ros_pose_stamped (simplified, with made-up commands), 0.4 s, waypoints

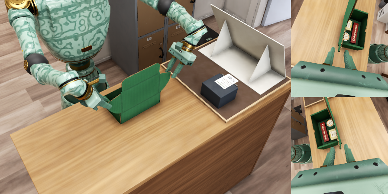R 628 -146 169, 2 58 -82, 100 -7 -2, 29. L 622 179 155, 1 -57 -82, -100 -5 3, 29. Base. Camera 1380 -480 1052, -57 39 -72, 57 82 0
right_pose: {position: {x: 0.6275, y: -0.1456, z: 0.1688}, orientation: {x: -0.698, y: -0.649, z: -0.214, w: 0.215}}
right_gripper: {position: 0.0295}
left_pose: {position: {x: 0.6222, y: 0.1788, z: 0.1548}, orientation: {x: 0.696, y: -0.653, z: 0.208, w: 0.214}}
left_gripper: {position: 0.0295}
base: {forward: 0.0000, left: 0.0000, turn_left: 0.000}

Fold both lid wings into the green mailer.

right_pose: {position: {x: 0.6273, y: -0.1297, z: 0.1453}, orientation: {x: -0.699, y: -0.648, z: -0.215, w: 0.214}}
right_gripper: {position: 0.0225}
left_pose: {position: {x: 0.6223, y: 0.1625, z: 0.1320}, orientation: {x: 0.698, y: -0.651, z: 0.209, w: 0.213}}
left_gripper: {position: 0.0225}
